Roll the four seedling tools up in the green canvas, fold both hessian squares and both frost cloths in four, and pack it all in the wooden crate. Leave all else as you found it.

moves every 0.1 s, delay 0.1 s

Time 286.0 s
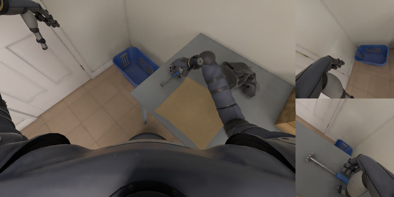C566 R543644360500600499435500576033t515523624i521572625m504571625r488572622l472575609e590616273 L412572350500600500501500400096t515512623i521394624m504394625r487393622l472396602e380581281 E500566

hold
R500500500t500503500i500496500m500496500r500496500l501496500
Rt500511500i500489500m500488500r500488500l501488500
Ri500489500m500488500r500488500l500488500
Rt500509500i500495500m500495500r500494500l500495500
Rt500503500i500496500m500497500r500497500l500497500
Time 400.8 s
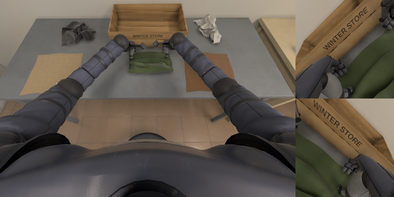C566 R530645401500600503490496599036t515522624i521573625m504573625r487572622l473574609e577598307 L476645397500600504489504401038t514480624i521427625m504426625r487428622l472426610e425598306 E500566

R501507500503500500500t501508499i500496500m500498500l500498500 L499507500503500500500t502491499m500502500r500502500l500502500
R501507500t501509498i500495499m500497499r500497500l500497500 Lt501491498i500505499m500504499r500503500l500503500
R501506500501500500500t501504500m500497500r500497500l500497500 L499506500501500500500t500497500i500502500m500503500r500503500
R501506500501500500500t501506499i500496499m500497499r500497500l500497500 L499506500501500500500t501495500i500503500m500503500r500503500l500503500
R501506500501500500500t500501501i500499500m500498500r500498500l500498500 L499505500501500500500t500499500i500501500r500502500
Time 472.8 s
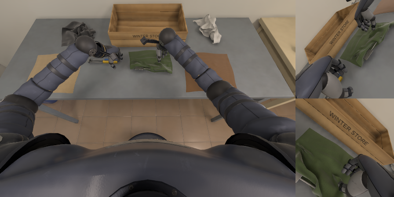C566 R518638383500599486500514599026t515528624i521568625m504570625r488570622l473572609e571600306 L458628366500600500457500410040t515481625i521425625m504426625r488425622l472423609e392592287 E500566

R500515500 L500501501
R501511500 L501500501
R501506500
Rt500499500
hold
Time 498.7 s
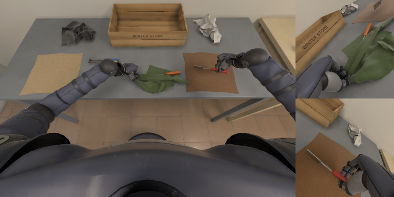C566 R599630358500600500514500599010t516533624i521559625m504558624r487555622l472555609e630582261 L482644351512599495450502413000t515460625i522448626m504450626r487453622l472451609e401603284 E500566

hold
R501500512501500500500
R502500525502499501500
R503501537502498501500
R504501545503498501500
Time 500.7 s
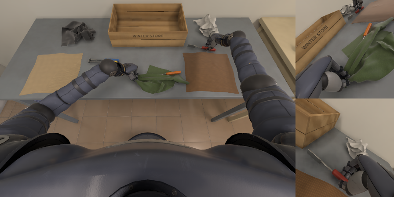C566 R602643414490598516504484599010t517533624i520559625m504558625r488554622l472555609e597587305 L482644351512599495450502413000t515460625i522448626m504450626r487453622l472451609e401603284 E500566

hold
Rt500509498i500494499m500499500r500499500
Rt499500500i500499500m500499500r500499500
Rt500498500i500501500m500501500r500501500l500502500
Rt500498499i500503499m500503499r500503500l500503500
Rt500497500i500504500m500505500r500505500l500505500
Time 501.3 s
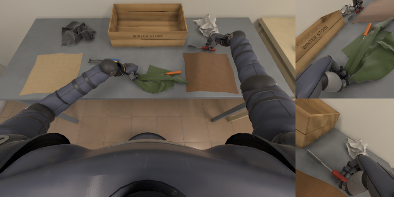C566 R602643414490598516504484599013t516531625i520560626m504558625r488555622l472556609e597587305 L482644351512599495450502413000t515460625i522448626m504450626r487453622l472451609e401603284 E500566

Rt500494500i500508500m500508500r500511500l500507500
Rt499495500i500506500m500507501r500511499l500512500
Rt499497500l500509500
Rl500506500
Rm500501500
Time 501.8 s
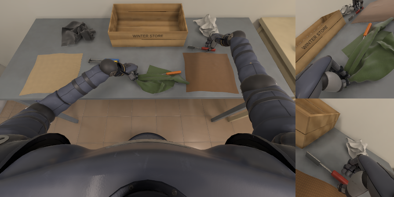C566 R602643414490598516504484599027t516526624i521568626m504567625r488568621l472569609e597587305 L482644351512599495450502413000t515460625i522448626m504450626r487453622l472451609e401603284 E500566

hold
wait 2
R500490499499500500500
R498480498499500499500
R494477495498500498500
R489480489497499498500
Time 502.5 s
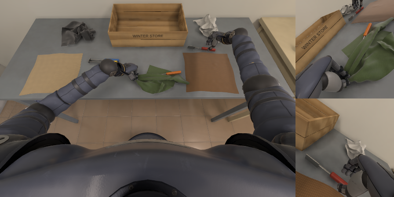C566 R602637413491598515504486599028t515525624i521568626m504568625r488569621l472571609e600587303 L482644351512599495450502413000t515460625i522448626m504450626r487453622l472451609e401603284 E500566

R478484482498498498500e517504483
R468489475498497498500
R463492472497496498500
R461494472497496498500
R460496473497496498500
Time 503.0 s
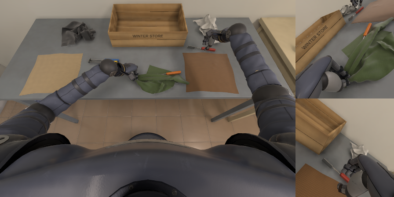C566 R589630402495599511499489599028t515525624i521568626m504568625r488569621l472571609e607590295 L482644351512599495450502413000t515460625i522448626m504450626r487453622l472451609e401603284 E500566

R461497472497496499500
R461499472498496499500
R462501472498496498500
R461502471497497499500
R461503471497497499500
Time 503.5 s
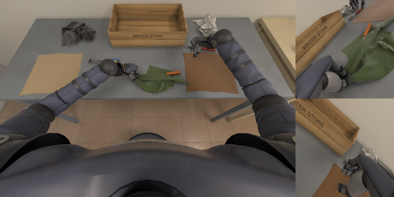C566 R565629385498600506491494599028t515525624i521568626m504568625r488569621l472571609e607596288 L482644351512599495450502413000t515460625i522448626m504450626r487453622l472451609e401603284 E500566

R462505472497497499500
R463507472497497499500
R466507474497497499500e493508499
R470507477
R477506483498499500500
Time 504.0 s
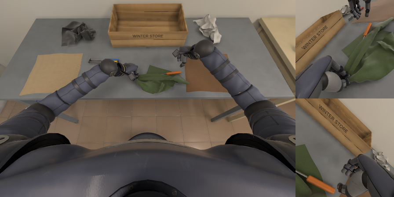C566 R545632369500600502486498599028t515525624i521568626m504568625r488569621l472571609e603601287 L482644351512599495450502413000t515460625i522448626m504450626r487453622l472451609e401603284 E500566

R484505488498498500500
R492503494
hold
hold
R500500500
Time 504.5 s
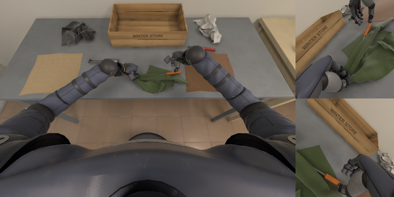C566 R539634364500600500485500599028t515525624i521568626m504568625r488569621l472571609e601603286 L482644351512599495450502413000t515460625i522448626m504450626r487453622l472451609e401603284 E500566

R499501500t500501500i500499500r500499500l500499500
R498510499500498500500t500506499i500496499m500499500
R496519499500496500500t500503500i500497500m500497500r500497500l500497500
R495523498500496500500t500504500i500498500m500499500
R495521498500496500500t500499500m500498500
R497513499m500499500
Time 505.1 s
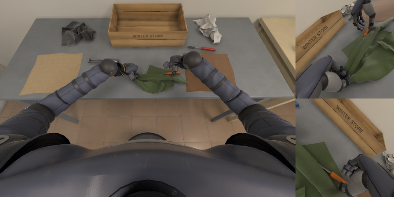C566 R538642363500600500479500598021t516530624i521565625m504566625r488566621l472568609e601604285 L482644351512599495450502413000t515460625i522448626m504450626r487453622l472451609e401603284 E500566

hold
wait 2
Rt500503500i500495500m500495500r500496500l500494500
hold
Rt500503501i500495500m500495500r500496500l500495500
Rt500503501m500497500r500496500
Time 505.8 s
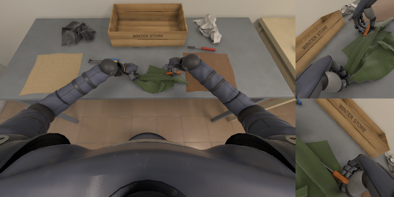C566 R537644363500600500478500598015t515530624i520561625m504561625r488562621l472562609e600605284 L482644351512599495450502413000t515460625i522448626m504450626r487453622l472451609e401603284 E500566

Rt500504500
Rt500504498i500497499r500494500l500495500
Rt501511496i500493498m500497499
Rt501518493i500489496m500495497
Rt501519494
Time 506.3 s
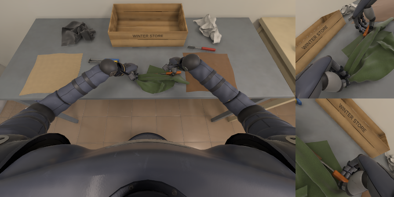C566 R537644363500600500478500598011t516532624i521559625m504559625r488556622l472557609e600605284 L482644351512599495450502413000t515460625i522448626m504450626r487453622l472451609e401603284 E500566

Ri499488496m500495498r500497499l501499500
hold
hold
hold
R501499504500503500500
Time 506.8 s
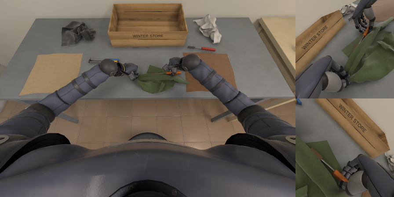C566 R537644363500600500478500598010t516533624i520559626m504558625r487556622l473556609e600605284 L482644351512599495450502413000t515460625i522448626m504450626r487453622l472451609e401603284 E500566

R502497508500506500500
R502495514500508500500
R502493519501508500500
R501489525503505500500t499517494m500496498r501497499
R501485530505502500500
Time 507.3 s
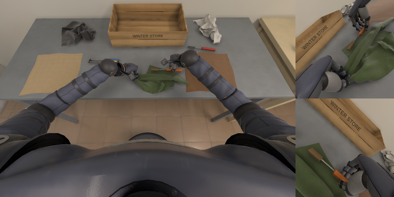C566 R538642369500600500489500599010t516533624i520559626m504558625r487556622l473556609e597605287 L482644351512599495450502413000t515460625i522448626m504450626r487453622l472451609e401603284 E500566

R501484534507501500500
R500487537509501500500
R499494537509501500500e489494514
R498500536509500500500e488494514
R498504533508499500500
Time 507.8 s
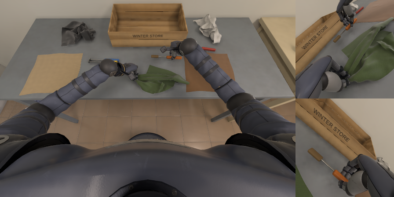C566 R538635389500599513492487599010t516533624i520559626m504558625r488555622l473556609e591602296 L482644351512599495450502413000t515460625i522448626m504450626r487453622l472451609e401603284 E500566

R498507529506499500500
R498508523505499499500
R498507517504499499500
R499504509
hold
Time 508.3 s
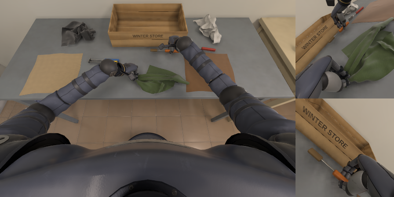C566 R537638404500597523490477597010t516533624i520559626m504558625r488555622l473556609e584601301 L482644351512599495450502413000t515460625i522448626m504450626r487453622l472451609e401603283 E500566

hold
R501505501501500501500t498516495m501497499
R501510502501500502500
R500511502500500502500
R500509503i500490496m500497499
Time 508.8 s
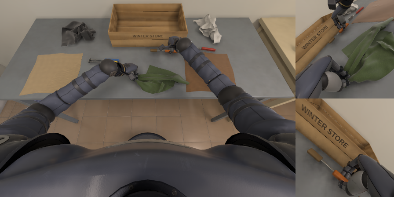C566 R537641405499597525490475596011t515532624i520559625m505558625r488556622l473556609e582601301 L482644351512599495450502413000t515460625i522448626m504450626r487453622l472451609e401603283 E500566

R500506502500499501500t499516495
Rt499515495
Ri500491497
hold
Rt499512496i500493497m500498499
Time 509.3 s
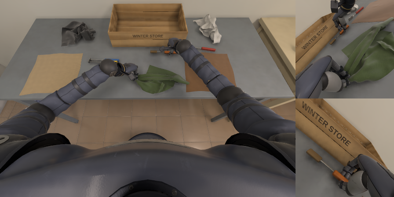C566 R537643406497597525490475596011t515532624i520559625m504558625r488556622l473556609e582602301 L482644351512599495450502413000t515460625i522448626m504450626r487453622l472451609e401603284 E500566

Rt500504499i500497499m500499500r500499500
Rt500499500i500501500m500501500r500501500l500501500
Rt500498500i500502500m500502500r500502500l500503500
Rt500497500i500503500m500504500r500504500l500504500
Rt500496500i500504500m500505500r500505500l500505500
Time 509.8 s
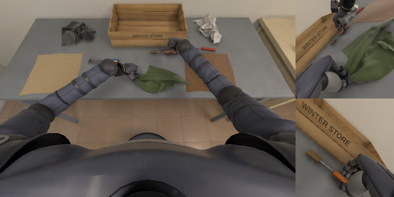C566 R537643406497597525490475596016t515530624i520561625m504560625r488558622l473558609e582602301 L482644351512599495450502413000t515460625i522448626m504450626r487453622l472451609e401603284 E500566

Rt500495500i500505500m500506500r500509500l499510500
Rl500508500
Rl500506500
Rt499498500
Ri501500500
hold
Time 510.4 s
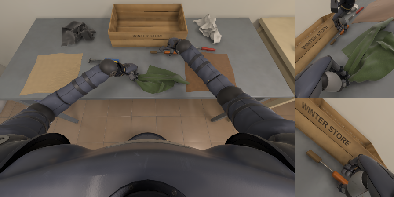C566 R537643406497597525490475596025t515526624i521566625m504566625r488567622l472569609e582602301 L482644351512599495450502413000t515460625i522448626m504450626r487453622l472451609e401603284 E500566

hold
R500491498500501499500
R499481495500501498500t499498501i500501500m500501500r500501500l500501500
R498475487499499497500t500501500
R497476477497498497500t501500500i500503500m500503500r500503500l500503500
R495480465495497498500
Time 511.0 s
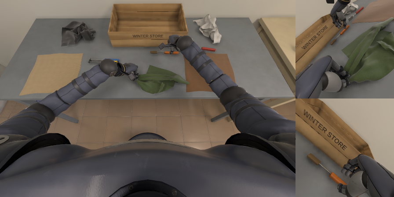C566 R536634399501597523488477597027t515525624i521567625m504568625r488568622l472570610e586601300 L482644351512599495450502413000t515460625i522448626m504450626r487453622l472451609e401603284 E500566

R493484457494495499500t500497500i500504500m500504500r500503500l500504500e521499488
R492488453493494500500
R491492452492494500500t500496500i500503500m500503500r500503500l500503500
R489497451492494500500
R488501452492493500500t500497500i500503500m500503500r500503500l500503500
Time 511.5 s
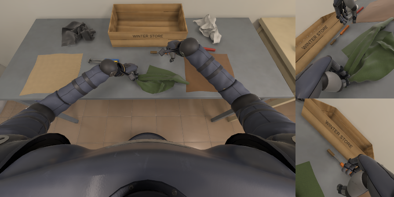C566 R532628374500599511478489597036t515521624i521572625m504572625r488573622l472575610e596602292 L482644351512599495450502413000t515460625i522448626m504450626r487453622l472451609e401604284 E500566

R488507452492493499500m500502500
R487511454492493499500t500498500m500502500r500502499
R488514458492494500500
R489515464493495501500i500501500m500501500r500501500l500501500e505505489
R491514473495496500500e504504492
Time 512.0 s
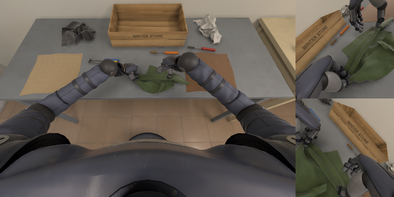C566 R526634349500600498467502594041t515519624i521575625m504575625r488575621l472577610e600605284 L482644351512599495450502413000t515460625i522448626m504450626r487453622l472451609e401603284 E500566

R493510482497497500500
R496505491
R499502497499500500500
hold
hold
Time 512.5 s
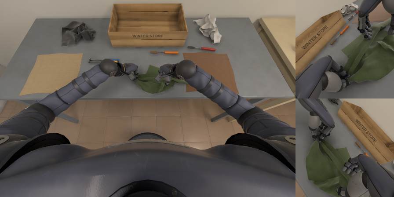C566 R524636344500600495465505593041t515519624i521575625m504575625r488576622l472578610e600606283 L482644351512599495450502413000t515460625i522448626m504450626r487453622l472451609e401603284 E500566

R500503499500496500500
R500506497500493500500
R500510495500490501500
R498512494501487501500
R499511494501487501500
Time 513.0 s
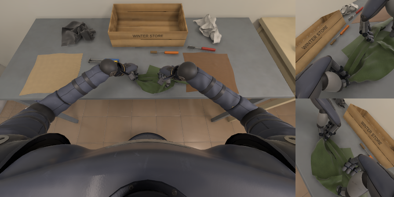C566 R524640342500600495453504588041t515519624i521575625m504575625r488576622l472578610e602605281 L482644351512599495450502413000t515460625i522448626m504450626r487453622l472451609e401603284 E500566

R499509495501489501500
R499508497501492500500
R499506498500494500500
hold
R500500500
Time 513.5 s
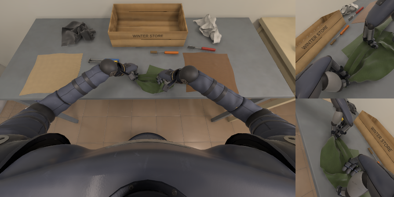C566 R523644340500600496439503579041t515519624i521575625m504575625r488576622l472578610e605604280 L482644351512599495450502413000t515460625i522448626m504450626r487453622l472451609e401603284 E500566

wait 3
Rt500504500i500496500m500496500r500496500l500497500
Rt500505500i500495500m500495500r500495500
Rt500505500i500495500m500495500r500495500l500496500
Rt500504500i500495500m500495500r500495500l500496500
Rt500504500i500495500m500495500r500495500l500496500
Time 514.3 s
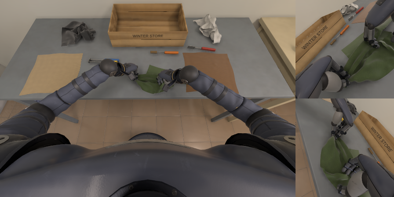C566 R523644340500600496439503579031t515524624i521570625m504570625r488570622l472574610e605604280 L482644351512599495450502413000t515460625i522448626m504450626r487453622l472451609e401603284 E500566

Rt500504500i500495500m500495500r500495500l500495500
Rt500504500i500495500m500495500r500495500l500495500
Rt500504500i500495500m500495500r500495500l500494500
Rt500504500i500495500m500495500r500495500l501494500
Rt500504500i500495500m500495500r500495500l501494500
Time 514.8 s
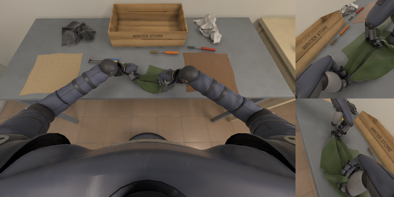C566 R523644340500600496439503579017t515530624i521562625m504562625r488562622l472565610e605604280 L482644351512599495450502413000t515460625i522448626m504450626r487453622l472451609e401603284 E500566

Rt500504500i500495500m500495500r500494500l500494500
Rt500504500i500495500m500495500r500494500l500494500
Rt500505500i500494500m500494500r500494500l500494500
Rt500505500i500494500m500494500r500494500l500494500
Rt500505500i500494499m500494499r500494500l500494499
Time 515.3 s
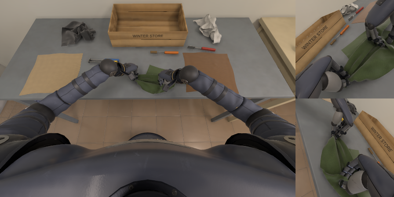C566 R523644340500600496439503579002t515536624i521554626m504554626r488553622l472556610e605604280 L482644351512599495450502413000t515460625i522448626m504450626r487453622l472451609e401603284 E500566

Rt500505500i500494499m500494500r500495500l500494499
Rt500505500m500495500
Rt500507500
hold
Rt500509497i499495498m500497498
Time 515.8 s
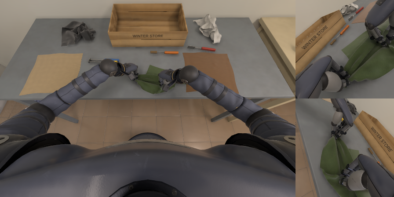C566 R523644340500600497439503579000t515539626i522551626m504548627r488547622l472549609e605604280 L482644351512599495450502413000t515460625i522448626m504450626r487453622l472451609e401603284 E500566

Rt501516494i498490496m500495497
Rt501521492i498488495m501494496
Rt501520493m501495497
hold
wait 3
R503496501501501500500 L499496499
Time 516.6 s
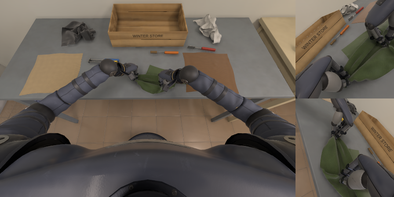C566 R523644340500600496439503579000t515541626i523551626m504548626r488547622l472549609e605604280 L482644351512599495450502413000t515460625i522448626m504450626r487453622l472451609e401603284 E500566

R506491502501504500500 L499491499501499501500
R509486503501506500500 L498485499502499502500
R511483503501507500500 L498482498502499502500
R512483503501508500500 L498482498502498502500
R510485503501507500500 L499484498502499502500
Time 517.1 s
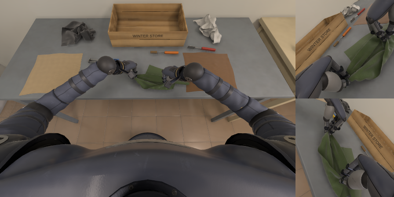C566 R528636342500600499448501586000t515541626i523551626m504548626r488547622l472549609e608602279 L481636351509600498452503412000t515460625i522448626m504450626r487453622l472451609e399602284 E500566

R508488503501505500500 L499488499502499502500
R505492502501503499500 L499491500
R503496501501502499500
hold
hold
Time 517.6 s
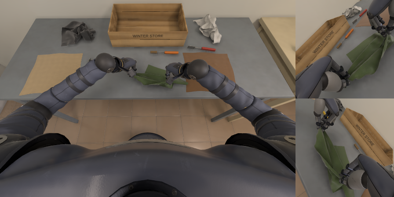C566 R531632343500600500454500589000t515541625i523551626m504548626r488547622l472549609e609601279 L481632350507600500453503412000t515460625i522448626m504450626r487453622l472451609e399601285 E500566

hold
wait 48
R499489501500502500500 L498489499501498501500
R499478503501504500500 L495478499501496502500
R499468506502505500500 L494468499502494502500
R500462509502507500500 L493462500502493502500
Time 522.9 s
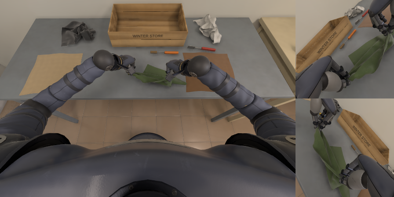C566 R530624344500600502458498591000t515541625i523551626m504548626r488547622l472549609e607600282 L479624350505600502458504409000t515460625i522448626m504450626r487453622l472451609e399599287 E500566

R500460511503507500500 L494460501502493503500
R499461512503506500500 L495461502502494503500
R499462514503506501500e491487524 L497462502502495502500
R500463515503506500500 L498462504502495502500
R500463517503505500500 L499463509503495502500
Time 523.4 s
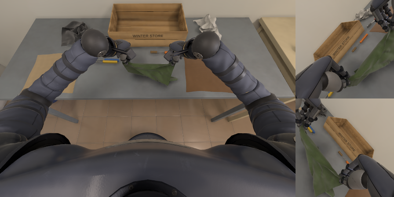C566 R530602351500600508470493595000t515541625i523551626m504548626r488547622l472549609e602594295 L476602352500600507469507405000t515460625i522448626m504450626r487453622l472451609e402593297 E500566

R500462519503504500500 L500462514503495501500e509481522
R501463522503504500500 L499463520503496500500
R502464524504504500500 L499464526504496499500
R502467526505504501500 L499467529504496499500
R502470527505503501500 L499470530504497499500
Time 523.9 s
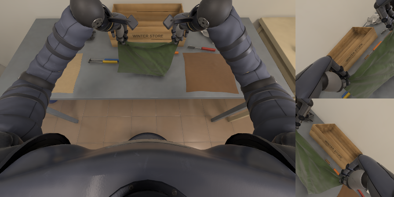C566 R531584363500599514477487596000t515541625i523551626m504548626r488547622l472549609e597587305 L476584362500599513476513404000t515460625i522448626m504450626r487453622l472451609e406584306 E500566

R502476529504502500500 L499476531504498499500
R502481532504503500500 L499481532505498499500
R501484535504502500500 L499484535504498500500
R501486536503502501500 L500486537504498500500
R501489536503502501500 L500489536504498500500
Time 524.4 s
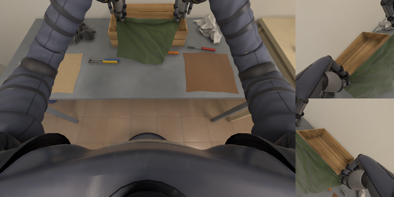C566 R531572381500598520481480596000t515541625i523551626m504548626r488547622l472549609e592578313 L475572381500598520480519404000t515460625i522448626m504450626r487453622l472451609e412576314 E500566

R501492533504501500500 L500492533503499500500
R500495526 L500495527503499499500
R500497519502500500500 L500497519
R500499510 L500499510
hold
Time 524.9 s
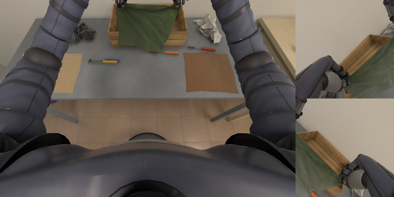C566 R532569396500597524482477596000t515541625i523551626m504548626r488547622l472549609e586573317 L475569396500597524482523404000t515460625i522448626m504450626r488453622l472451609e418571318 E500566

L500500499
hold
R500499500
hold
hold
